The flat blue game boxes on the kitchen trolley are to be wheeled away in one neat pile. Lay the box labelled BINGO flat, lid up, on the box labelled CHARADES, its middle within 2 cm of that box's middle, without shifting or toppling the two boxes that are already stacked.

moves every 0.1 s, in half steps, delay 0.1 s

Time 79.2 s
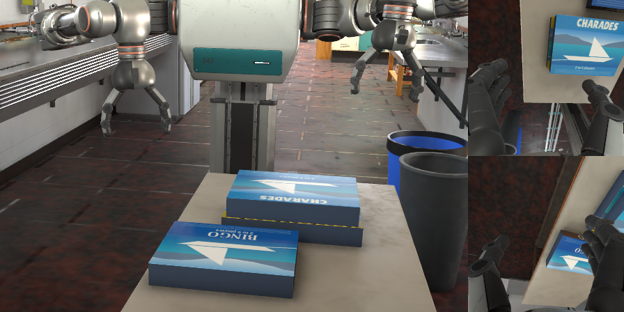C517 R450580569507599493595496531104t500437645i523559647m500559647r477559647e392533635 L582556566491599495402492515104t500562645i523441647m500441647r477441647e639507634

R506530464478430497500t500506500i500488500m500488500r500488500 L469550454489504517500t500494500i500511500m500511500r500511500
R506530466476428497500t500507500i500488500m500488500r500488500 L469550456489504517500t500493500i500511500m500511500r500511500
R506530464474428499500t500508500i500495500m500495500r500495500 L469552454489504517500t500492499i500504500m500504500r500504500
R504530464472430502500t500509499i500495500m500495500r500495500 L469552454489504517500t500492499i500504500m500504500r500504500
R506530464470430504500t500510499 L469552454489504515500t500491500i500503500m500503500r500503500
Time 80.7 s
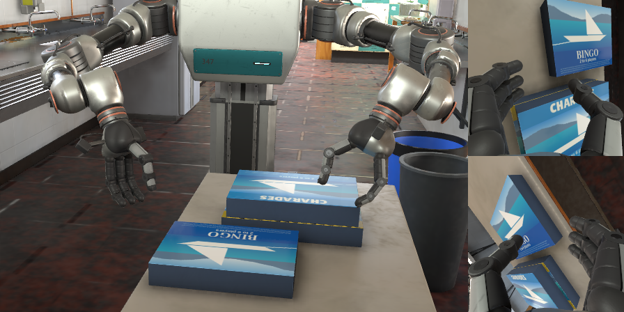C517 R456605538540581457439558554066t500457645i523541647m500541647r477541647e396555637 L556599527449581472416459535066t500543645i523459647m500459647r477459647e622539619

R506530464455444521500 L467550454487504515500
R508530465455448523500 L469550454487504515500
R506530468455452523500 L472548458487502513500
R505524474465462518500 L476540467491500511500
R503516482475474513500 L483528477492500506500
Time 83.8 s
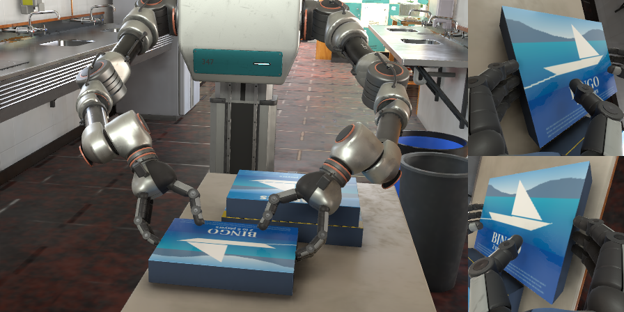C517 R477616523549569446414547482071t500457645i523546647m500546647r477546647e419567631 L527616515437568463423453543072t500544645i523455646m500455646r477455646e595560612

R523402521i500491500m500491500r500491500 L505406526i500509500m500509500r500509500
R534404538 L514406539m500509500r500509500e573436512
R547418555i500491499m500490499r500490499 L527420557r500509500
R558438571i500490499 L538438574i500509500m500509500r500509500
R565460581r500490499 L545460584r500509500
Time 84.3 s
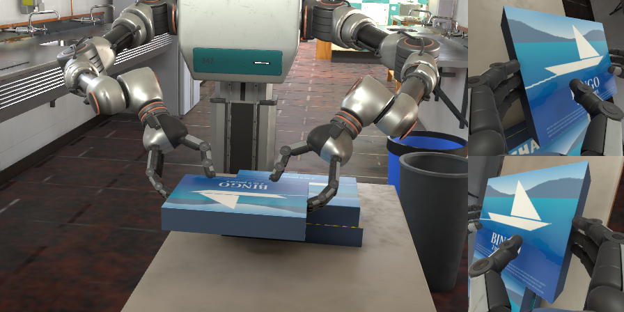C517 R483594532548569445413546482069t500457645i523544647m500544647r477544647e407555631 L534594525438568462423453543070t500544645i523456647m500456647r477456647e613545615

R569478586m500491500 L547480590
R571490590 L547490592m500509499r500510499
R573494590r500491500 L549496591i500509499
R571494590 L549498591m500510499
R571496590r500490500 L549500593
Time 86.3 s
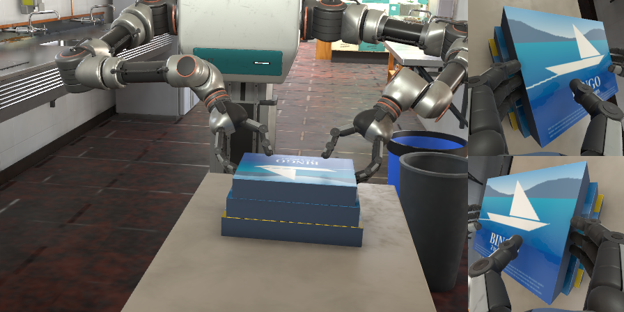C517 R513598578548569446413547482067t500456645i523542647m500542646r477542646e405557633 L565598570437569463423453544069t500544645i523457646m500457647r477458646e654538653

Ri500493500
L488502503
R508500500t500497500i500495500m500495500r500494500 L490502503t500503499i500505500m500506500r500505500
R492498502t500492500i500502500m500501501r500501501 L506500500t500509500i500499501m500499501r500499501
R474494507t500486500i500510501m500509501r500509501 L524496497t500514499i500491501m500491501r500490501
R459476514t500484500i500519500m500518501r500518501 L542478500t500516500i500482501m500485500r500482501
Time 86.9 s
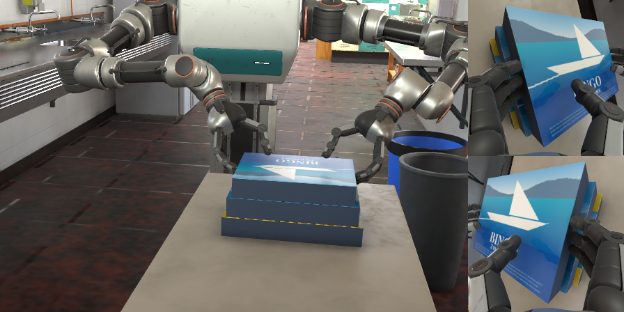C517 R512598579549568446414547481070t500453645i523541647m500541647r477541647e404557634 L566598570437568464424453544072t500548645i523458647m500458647r477458647e654538653

R453456521t500480500i500523500m500523500r500523500 L550456505t500520500i500478500m500478500r500476500
R465436524t500480500i500519500m500524499r500524499 L539436514t500522500i500476499m500475499r500481500
R481424525500500500500t500486500i500516499m500514499r500514499 L525424519t500514501i500484499m500482500r500483499
R491424523t500492500i500510499m500510499r500510499 L517424519t500507500i500490499m500489499r500490499
R493432520t500495499e492456494 L515432517t500504499
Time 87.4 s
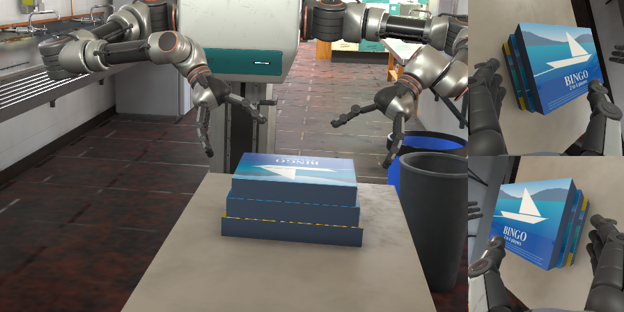C517 R503582585550568446414548481124t500429646i523570647m500570647r477570647e394550637 L576582573436568464424453545126t500573646i523428647m500428647r477429647e659534662

R495446516 L511446513t500502499
R499462510i500501500m500501500r500501500 L505462510
R500482504 L502480504
Rt500499500
R500500500
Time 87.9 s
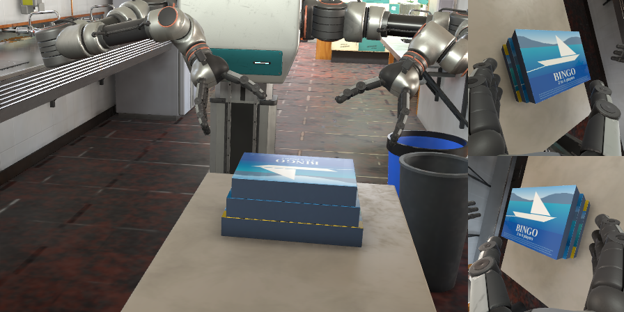C517 R502571588550568446414548481126t500425645i523574646m500574647r477574647e392543636 L578571576436568464424453545126t500575645i523426647m500426647r477426647e661530667

hold
hold
hold
hold
hold
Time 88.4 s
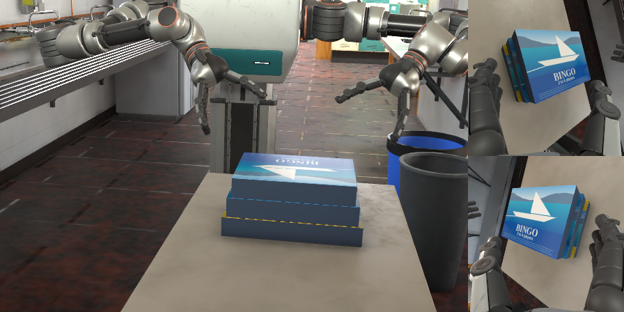C517 R502571588550568446414548481126t500424645i523574646m500574647r477574647e392543636 L578571576436568464424452545126t500575645i523426647m500426647r477426647e661530667

hold
hold
hold
hold
hold
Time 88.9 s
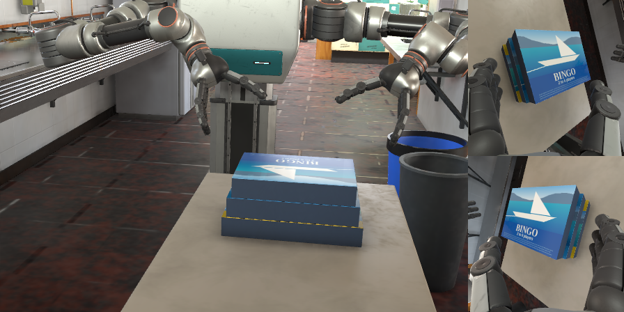C517 R502571588550568446414548481126t500424645i523574646m500574647r477574647e392543636 L578572576436568464424452545126t500575645i523426647m500426647r477426647e661530667

done
